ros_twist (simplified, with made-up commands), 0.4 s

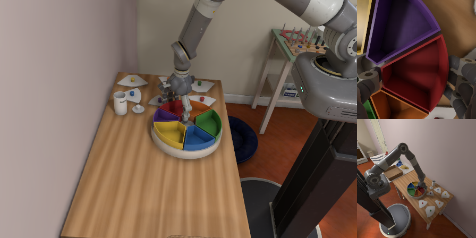R 552 -113 70, 0 0 -100, 58 -81 0, 111, tips 0 -71 176, 30 60 178, 0 64 178, -30 60 178. Camera 493 829 812, 4 -76 -65, -99 -13 9

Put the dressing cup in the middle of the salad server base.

twist: {linear: {x: 0.000, y: 0.000, z: 0.000}, angular: {x: 0.00, y: 0.00, z: 0.00}}
gripper: {position: 0.112}
thumb: {thumb_x: 0.000, thumb_y: 0.011, thumb_z: 0.000}
index: {index_x: 0.000, index_y: 0.007, index_z: 0.000}
middle: {middle_x: 0.000, middle_y: 0.000, middle_z: 0.000}
ring: {ring_x: 0.000, ring_y: 0.010, ring_z: 0.000}
